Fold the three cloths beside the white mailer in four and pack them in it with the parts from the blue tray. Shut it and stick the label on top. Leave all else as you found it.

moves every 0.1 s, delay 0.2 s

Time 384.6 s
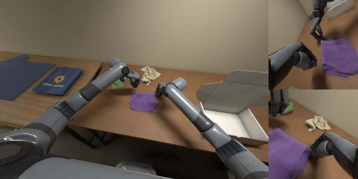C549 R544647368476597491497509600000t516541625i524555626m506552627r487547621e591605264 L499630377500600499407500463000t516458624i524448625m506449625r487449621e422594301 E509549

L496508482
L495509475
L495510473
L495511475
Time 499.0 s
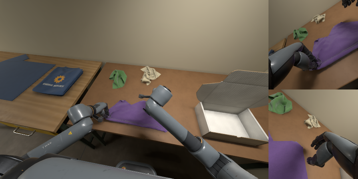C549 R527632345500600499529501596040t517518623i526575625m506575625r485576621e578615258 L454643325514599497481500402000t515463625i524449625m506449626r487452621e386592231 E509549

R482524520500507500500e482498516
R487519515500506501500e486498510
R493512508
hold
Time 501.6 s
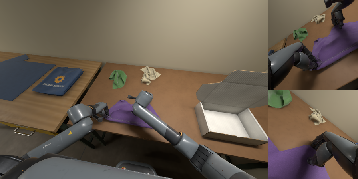C549 R518652351499600499540501592040t517518623i526575625m506575624r485576621e568616262 L454643325514599497481500402000t515463625i524449625m506449626r487452621e386592232 E509549

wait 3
Rt500501500r500499500
R500501500t500505500i500495500m500495500r500495500
R500502500
R500503499i500495500m500495500r500495500
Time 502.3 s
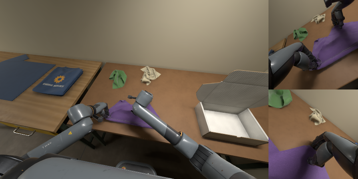C549 R518652351499600499540502592038t517520623i526574625m506574625r485574621e568616262 L454643325514599497481500402000t515463625i524449625m506449626r487452621e386592231 E509549

R500504499t500503500i500495500m500495500r500495500
Rt500503500i499495500m500495500r500495500
Rt500503500i499494500m500495500r500495500
Rt500504500i499493499m500495500r500495500
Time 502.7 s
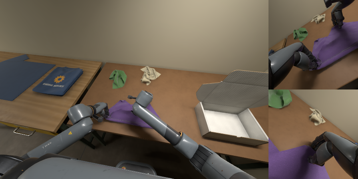C549 R518652352499600499540501592028t517524623i526571625m506567625r486567621e568616262 L454643325514599497481500402000t515463625i524449625m506449626r487452621e386592232 E509549

Ri499493499m500495500r500495500
Rt500504500i499493499m500495500r500495500
Rt500504500i500495500m500495500r500495500
Rt500504500i500496500m500495500r500495500
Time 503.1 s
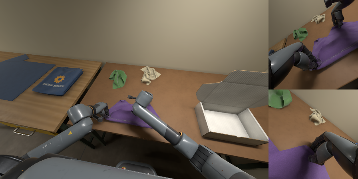C549 R518652351499600499539501592018t517527623i525564624m506561625r486561621e568616262 L454643325514599497481500402000t515463625i524449625m506449626r487452621e386592232 E509549

Rt500504500i500496500m500495500r500495500
Rt500505500i500495500m500495500r500495500
Rt500505500i500495500m500495500r500495500
Rt500506500i500495500m500495500r500495500
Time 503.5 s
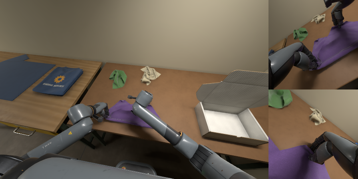C549 R518652351499600499539502592010t517530624i525559625m506554625r487555621e568616262 L454643325514599497481500402000t515463625i524449625m506449626r487452621e386592232 E509549

Rt500506500i499495500m500494500r500494500
Rt500502500i499495500
Ri499494499
Rt500505499i500496499
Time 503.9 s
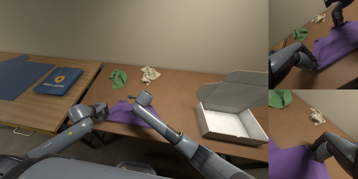C549 R518651351499600498539502592002t516532624i524553625m506549625r487548621e568616262 L454643325514599497481500402000t515463625i524449625m506449626r487452621e386592232 E509549

R501504500t501512497i500496498m500497498
Rt502518495i500494497m500495497
Rt502521493i499492496
Rm500494497
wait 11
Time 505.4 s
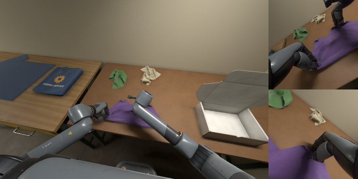C549 R518651351499600498539502592000t516533624i524552624m506549625r487548621e568616262 L454643325514599497481500402000t515463625i524449625m506449626r487452621e386592232 E509549

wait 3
R504496498501499500500 L501495505
R507487496 L503489509501499499500
R510474495502498501500 L505481514502498499500
R512466494503498501500 L506476517502497498500
R513464494504498501500 L507473520502497498500
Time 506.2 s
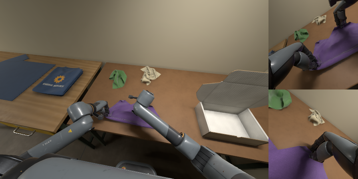C549 R520646349499600500538501593000t516534624i524551624m506550626r487548621e571616260 L455639328515599498483501401000t515463625i524449625m506449626r487452621e386593234 E509549

R513465495503498501500 L507473520502498498500
R512465497503498501500e512496501 L507473520503498498500
R512466498503499501500e510495504 L507473520503497497500
R512466499503500500500e507495505 L507472520502497496500
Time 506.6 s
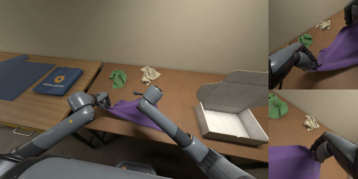C549 R526630348496600505535496594000t516534624i524551624m506550626r487548621e576615259 L458627337518598503487505401000t515463625i524449625m506449626r487452621e387595243 E509549

R513466500503501500500e504495506 L508472520502498496500
R512467502503502500500e503495508 L508471521503498496500
R512467503504502500500e503495510 L508471521503498496500
R512467505504501500500e503494511 L508471521503498496500
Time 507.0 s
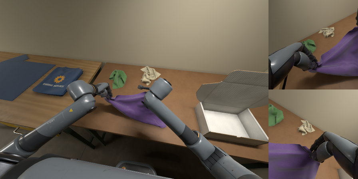C549 R531616348496599510536492593000t516534624i524551624m506550626r487548621e578613261 L462615346524597507491509401000t515463625i524449625m506449626r487452621e389596254 E509549

R513467506503501500500e502492512 L509470521503497496500
R513468507503501500500e502491513 L509470521502497496500
R513468508504501500500e502491514 L509470521502498496500
R513469510504502500500e502490515 L510470521503498496500
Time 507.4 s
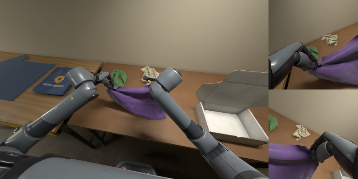C549 R536602351496599516538487592000t516534624i524551624m506550626r487548621e579610266 L465602355529595511495513401000t515463625i524449625m506449626r487452621e392596265 E509549

R512469512503502501500 L510468521503497496500
R513470513503501500500 L510468521503497496500
R512470513504501500500 L510469521503498496500
R510476511 L509475517502498496500
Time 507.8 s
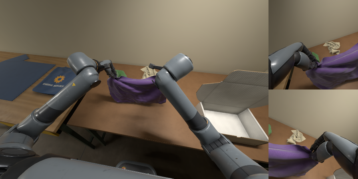C549 R542588356496598521540482590000t516534624i524551624m506550626r487548621e580605273 L470588364534593516500517402000t515463625i524449625m506449626r487452621e396594278 E509549

R507483508502501500500 L506481512
R504491504 L503490506501499499500
R502497501501500500500
hold
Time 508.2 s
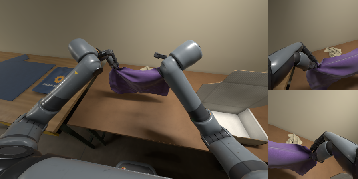C549 R545580360496597524541480589000t516534624i524551624m506550626r487548621e580602277 L473580370537591519503519402000t515463625i524449625m506449626r487452621e399592285 E509549

hold
hold
hold
hold
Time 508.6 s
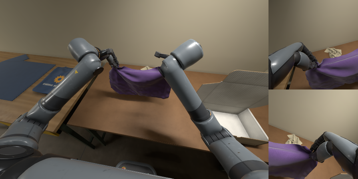C549 R545580360496597524541479589000t516534624i524551624m506550626r487548621e580602277 L473580370537591519503519402000t515463625i524449625m506449626r487452621e399592285 E509549

hold
hold
hold
hold
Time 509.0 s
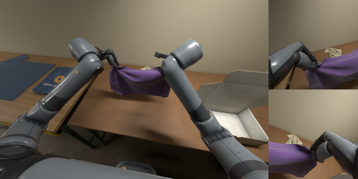C549 R545580360496597524541479589000t516534624i524551624m506550626r487548621e580602277 L473580370538591519503519402000t515463625i524449625m506449626r487452621e399592285 E509549

hold
hold
hold
hold
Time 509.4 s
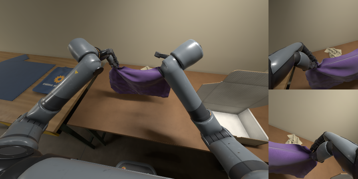C549 R545580360496597524541479589000t516534624i524551624m506550626r487548621e580602277 L473580370537591519503519402000t515463625i524449625m506449626r487452621e399592285 E509549

hold
hold
hold
hold
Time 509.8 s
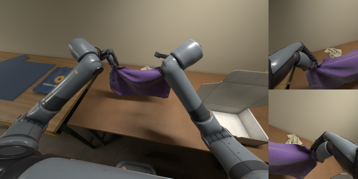C549 R545580360496597524541479589000t516534624i524551624m506550626r487548621e580602277 L473580370537591519503519402000t515463625i524449625m506449626r487452621e399592285 E509549

hold
hold
hold
hold
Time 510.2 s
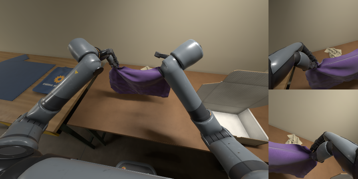C549 R545580360496597524541479589000t516534624i524551624m506550626r487548621e580602277 L473580370537591519503519402000t515463625i524449625m506449626r487452621e399592285 E509549

hold
hold
hold
hold
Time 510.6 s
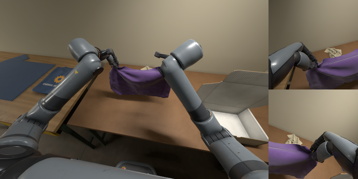C549 R545580360496597524541479589000t516534624i524551624m506550626r487548621e580602277 L473580370537591519503519402000t515463625i524449625m506449626r487452621e399592285 E509549

hold
hold
hold
hold
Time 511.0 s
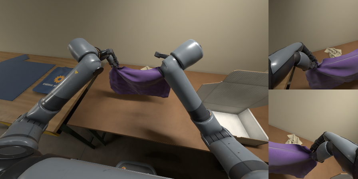C549 R545580360496597524541479589000t516534624i524551624m506550626r487548621e580602277 L473580370537591519503519402000t515463625i524449625m506449626r487452621e399592285 E509549

R502500508 L502500507
R505500516500499500500 L505501516
R508502525500498500500 L508503525500501501500
R510505530500497500500 L509504530
R510506529500497501500 L508505529500500501500
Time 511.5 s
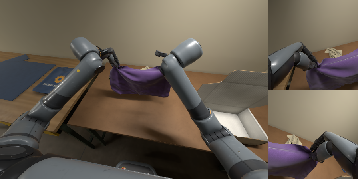C549 R547581366496597524539479590000t516534624i524551624m506550626r487547621e580600279 L475580376537591519502519402000t515463625i524449625m506449626r487452621e402591289 E509549

R508507525501497501500 L507506524500500501500
R506509519501497500500 L505508518
R504510513501497500500 L504509513501500501500
R502514509500497500500 L502513509500500501500e502499502
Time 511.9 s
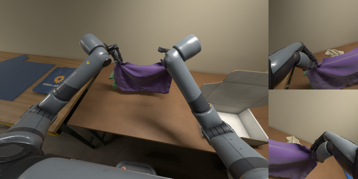C549 R550584376494597524536480591000t516534624i524551624m506550626r487547621e580598281 L477582386536592518501519402000t515463625i524449625m506449626r487452621e407589295 E509549

R501519506499499501500 L502518506499500501500
R501524503499500501500e503506492 L500524503498500500500
R501528502498500501500 L500528501
R501526500 L500526500499501500500
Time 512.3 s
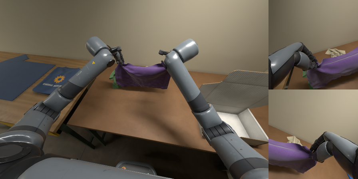C549 R551592380493597522533481592000t516534624i524551624m506550626r487547621e581599279 L478591390535592516501517401000t515463625i524449625m506449626r487452621e408591295 E509549

R499523498498499500500 L500523498498501500500
R499520493 L499520493
R499519488498500501500 L498519488498500500500
R498517484498500501500 L498517483498501500500
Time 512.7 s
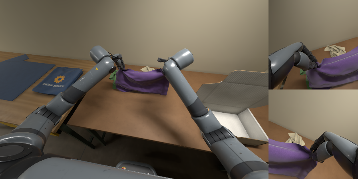C549 R551603379492598520533484593000t516534624i524551624m506550626r487547621e581603275 L478601389535593514500515401000t515463625i524449625m506449626r487452621e408594291 E509549

R497516480 L497516480498501500500
R497516477498500500500 L496516477
R497516475498500501500 L496515475498501500500
R496516474498499501500 L496515474
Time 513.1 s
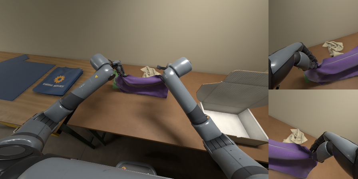C549 R550609372491598518533486593000t516534624i524551624m506550626r487547621e582608268 L477608382535593511499512401000t515463625i524449625m506449626r487452621e404598284 E509549

R496515474498499501500 L496514474498501501500
R496514475498500500500e505508480 L497514474497500501500
R496515475497500500500 L496515475497500500500
R497515477 L496515477498501500500
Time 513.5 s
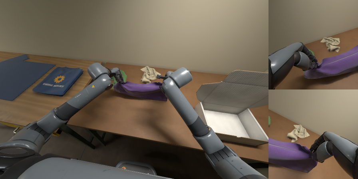C549 R548616361490598515532489594000t516534624i524551624m506550626r487547621e583612258 L475614371535593509498510401000t515463625i524449625m506449626r487452621e400600276 E509549

R497515478498500501500 L497514479498501500500e490500482
R497515479498500501500 L497514479498501500500
R497515479498499501500 L497515478498501500500
R497515479498499501500 L497514478498501500500
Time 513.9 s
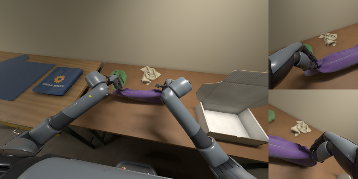C549 R547622351489599512532492594000t516534624i524551624m506550626r487547621e584615249 L474621361535594506497507400000t515463625i524449625m506449626r487452621e397601267 E509549

R497515478497500500500 L497514478498501500500
R497514478497500500500 L497514479498501500500
R497514479 L497514479498501500500
R497514478498499501500 L496514478498500500500
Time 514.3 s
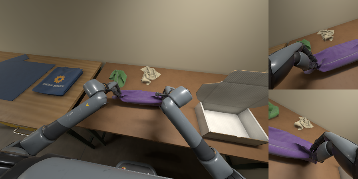C549 R546628341488599509532495595000t516534624i524551624m506550626r487547621e585617240 L473627352535594503496504400000t515463625i524449625m506449626r487452621e394602258 E509549

R497514478 L497513477498500500500
R497513478498500501500 L497513478498501501500
R497513478498500501500e504498480 L497513478498501500500
R498510482 L497510482
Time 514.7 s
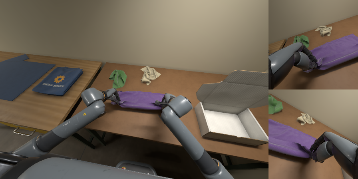C549 R544634332487599507531498595000t516534624i524551624m506550626r487547621e585618230 L471633342535594500495502400000t515463625i524449625m506449626r487452621e392601250 E509549

R499507487499500500500 L498507487499500500500
R499504494
R499502498
hold
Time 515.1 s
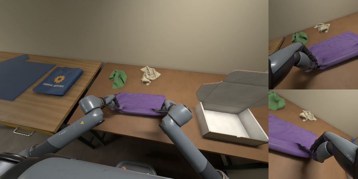C549 R543638325487599505531500595000t516534624i524551624m506550626r487547621e586617225 L470637335535594498495500400000t515463625i524449625m506449626r487452621e392601244 E509549

L500500500
hold
hold
hold
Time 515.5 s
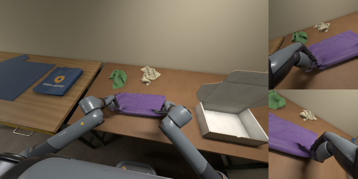C549 R543638325487599505531500595000t516534624i524551624m506550626r487547621e586617224 L470637335535594498495500400000t515463625i524449625m506449626r487452621e392601244 E509549

hold
R501495503499500500500 L500496502499499502500
R501490506 L501490505499498503500
R501486510498499499500 L502485509499497505500
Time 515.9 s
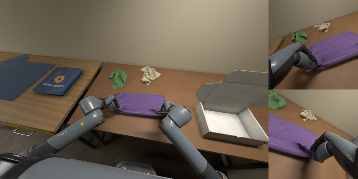C549 R544637326487599504531500595000t516534624i524551624m506550626r487547621e586617226 L470636336533594498496499400000t515463625i524449625m506449626r487452621e392601245 E509549

R502484513497499498500 L502484511499496506500
R503487516497500498500 L503487514498497506500
R503491517497500499500 L504491515498497505500
R502495519497499500500 L503495517498498503500
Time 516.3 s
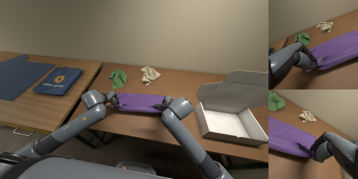C549 R544631331489599500531503595000t516534624i524551624m506550626r487547621e585617235 L471630341526597497501497400000t515463625i524449625m506449626r487452621e394602254 E509549

R503497520 L503497519498500501500e505498522
R503498522498500501500 L503499521497501500500
R504499522498500501500 L503499521
R504500522498500501500 L503500521498501500500
